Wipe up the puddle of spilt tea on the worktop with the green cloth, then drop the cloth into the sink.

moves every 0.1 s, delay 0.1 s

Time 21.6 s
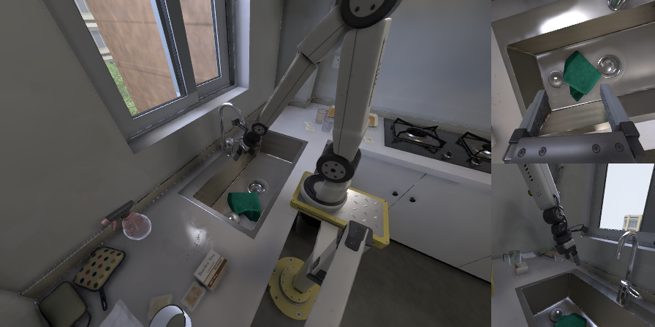C543 R495613385464589529563500578068

hold
hold
hold
hold
hold
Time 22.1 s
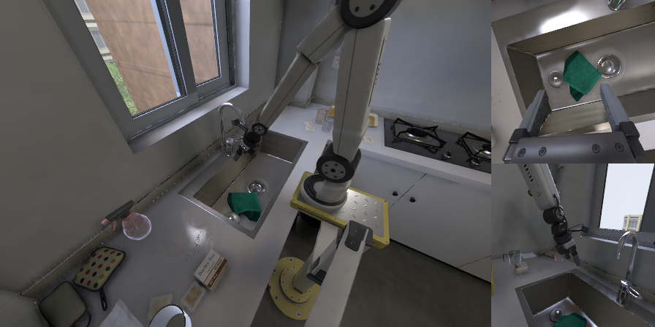C543 R495613385464589529563500578068

hold
hold
hold
hold
hold
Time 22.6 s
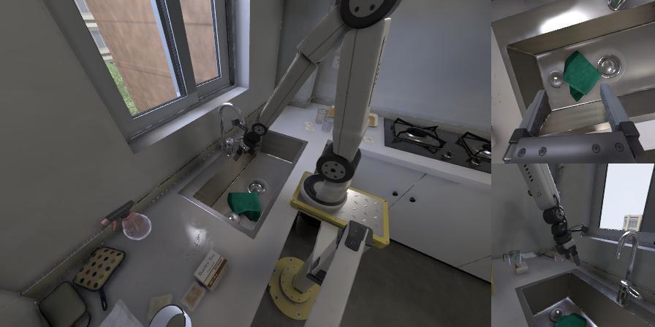C543 R495613385464589529563500578068

hold
hold
hold
hold
hold
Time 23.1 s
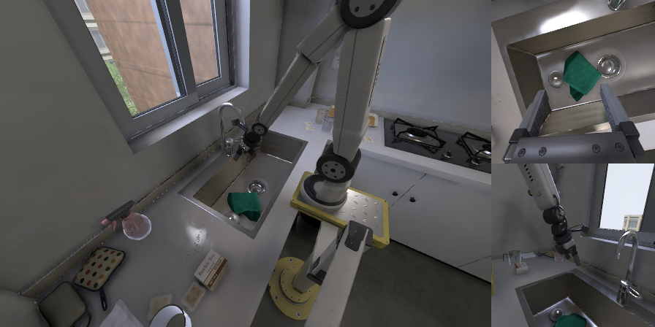C543 R495613385464589529563500578068

done
